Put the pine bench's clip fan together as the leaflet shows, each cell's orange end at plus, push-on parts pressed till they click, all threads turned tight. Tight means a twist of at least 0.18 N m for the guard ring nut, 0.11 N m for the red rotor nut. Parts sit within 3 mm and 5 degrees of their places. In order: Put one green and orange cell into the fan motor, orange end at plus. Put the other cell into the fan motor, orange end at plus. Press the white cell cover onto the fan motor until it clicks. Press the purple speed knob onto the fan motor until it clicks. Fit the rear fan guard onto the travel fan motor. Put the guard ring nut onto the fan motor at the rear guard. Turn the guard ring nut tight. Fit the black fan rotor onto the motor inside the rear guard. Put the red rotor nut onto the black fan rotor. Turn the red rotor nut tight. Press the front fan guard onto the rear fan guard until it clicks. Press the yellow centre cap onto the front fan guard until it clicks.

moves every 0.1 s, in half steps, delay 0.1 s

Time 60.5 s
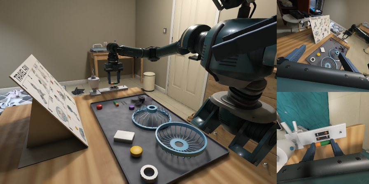C521 R461578486500600500589500546049e527535521 L533506314427544552554491584110e612546288

R497528503
R498522501
R500516500
R500510500
hold
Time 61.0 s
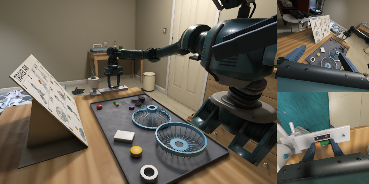C521 R460584486500600500589500546049e527537520 L533506314427544552554491584110e612546288

R500502500
hold
hold
R500500500500500500511
hold
hold
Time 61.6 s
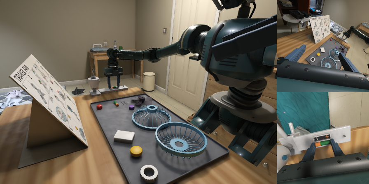C521 R460585487500600500589500546054e527537520 L533506314427544552554491584110e612546288

hold
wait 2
R500488500
R502474499500498500503
R503456495500492500500
R504448488503486501500
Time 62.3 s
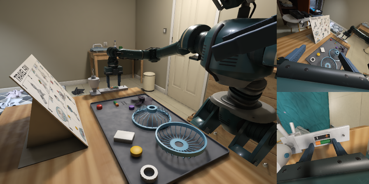C521 R461582487500600500589500546063e527536521 L533506314427544552554491584110e612546288

R508456479505476503500
R510472472506468504500
R510482465506464504500
R511486463506462504500
R512492460506462504500
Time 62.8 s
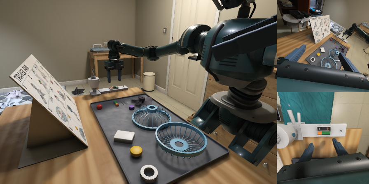C521 R462572480496600504575500566063e525534520 L533506314427544552554491584110e612546288

R512494460504464507500
R512496460504464507500
R512496460504464507500
R511498458504464505500
R511500458502464506500
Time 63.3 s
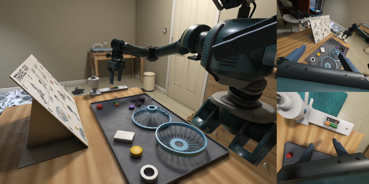C521 R466571470488599506549500587063e523535518 L533506314427544552554491584110e612546288

R511500458503462508500
R511500458503462508500
R511502458501464508500
R511502458501464508500
R513502458501464508500
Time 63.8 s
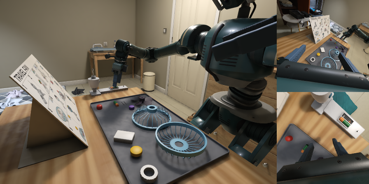C521 R469571458480598503516500599063e522536516 L533506314427544552554491584110e612546288

R513504456500464506500
R511504456498464507500
R511504456499464509500
R513504458499464509500
R513504458498464507500
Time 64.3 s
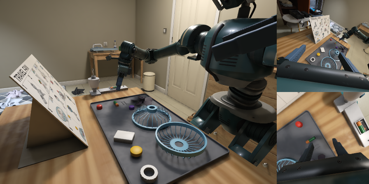C521 R472572447473596495482500598063e521538513 L533506314427544552554491584110e612546288

R512504460497466505500
R513506462497472505500
R510504467497482505500
R508504474499490503500
R504502486
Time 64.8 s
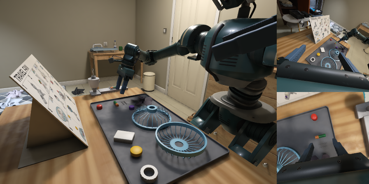C521 R475573436470594486456500590063e520540511 L533506314427544552554491584110e612546288

hold
R500500500
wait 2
R497510499
R492522496
R487538494
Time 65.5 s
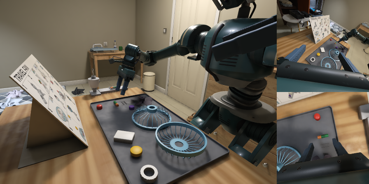C521 R476574435470594485455500589063e519541510 L533506314427544552554491584110e612546288

R485550492
R485552492
R487544492
R490532495
R492522496
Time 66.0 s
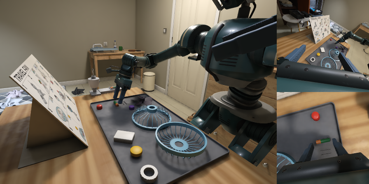C521 R472586433471594485455500589063e520545508 L533506314427544552554491584110e612546288

R495512497
hold
hold
R501500502500500500482
hold
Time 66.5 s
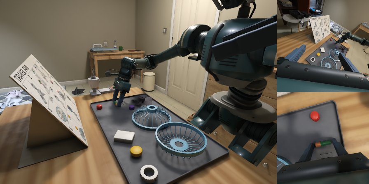C521 R471589432470594485455500589063e520547507 L533506314427544552554491584110e612546288

hold
hold
hold
hold
R500500500500500500495
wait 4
R500488500
R500474500
R499460509501492497500
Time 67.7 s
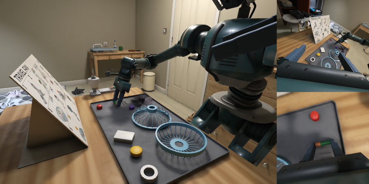C521 R471588432471594485455500589049e520546507 L533506314427544552554491584110e612546288

R496456518501482496500
R495462529503472495500
R493474536504466494500
R492482540504464494500
R491486543504464494500
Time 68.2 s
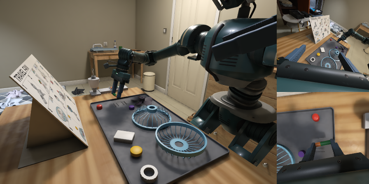C521 R470579438477596482439500579049e520540511 L533506314427544552554491584110e612546288

R492490545506462494500
R490494547506462494500
R490494547507464496500
R490494547508464497500
R490496547508464497500
